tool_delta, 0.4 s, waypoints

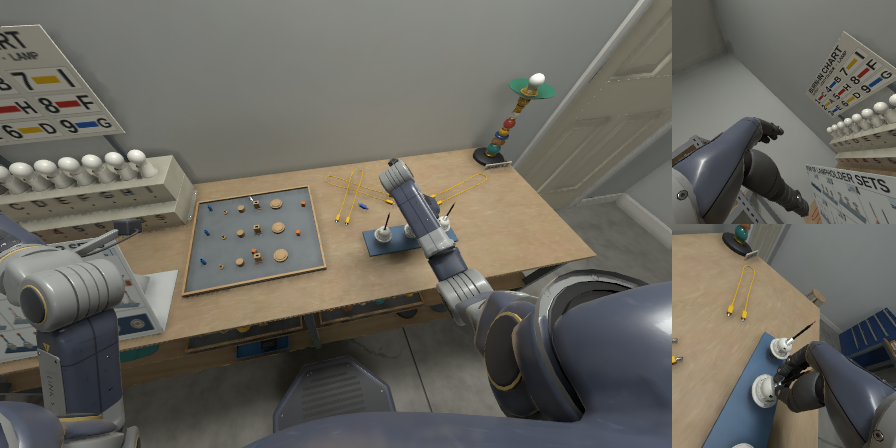R 261 609 460, 0 100 0, 99 0 11, 0, tips 14 39 124, 24 54 125, 6 53 125, -10 42 56, -22 42 51. L -520 319 194, -76 62 19, 54 77 -36, 96, tips 15 12 123, 21 -106 124, 4 -106 125, -13 -107 122, -28 -104 102. Base. Head -11 54. Camera 711, 0 81 59, 100 0 0

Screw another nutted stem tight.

R499500500500500422514t501494501i500508500m500509501r500498509l501497508 L500500500 B500500500
